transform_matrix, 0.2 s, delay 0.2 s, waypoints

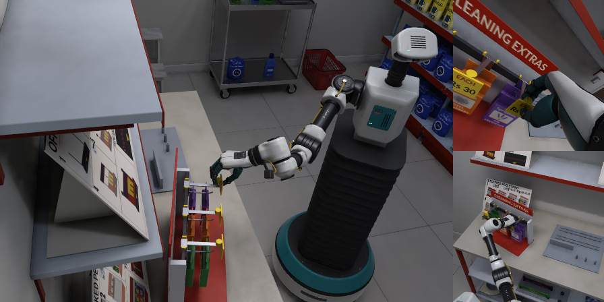R 654 -482 257, 12 -34 -93, 30 -88 36, 15, tips 15 31 124, 24 61 125, 7 61 126, -10 43 56, -22 42 51. Base. Camera 1608 -213 1226, -74 -20 -65, -34 94 10
matrix: 0.947 0.298 0.118 0.654 0.320 -0.885 -0.338 -0.482 0.004 0.358 -0.934 0.257; gripper: 0.015; thumb: 0.015 0.031 0.124; index: 0.024 0.061 0.125; middle: 0.007 0.061 0.126; ring: -0.010 0.043 0.056; little: -0.022 0.042 0.051
base: 0.000 0.000 0.000

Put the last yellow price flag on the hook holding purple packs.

matrix: 0.946 0.300 0.120 0.656 0.324 -0.882 -0.342 -0.484 0.003 0.363 -0.932 0.252; gripper: 0.001; thumb: 0.017 0.042 0.120; index: 0.022 0.054 0.123; middle: 0.006 0.058 0.124; ring: -0.011 0.042 0.056; little: -0.021 0.041 0.051
base: 0.000 0.000 0.001
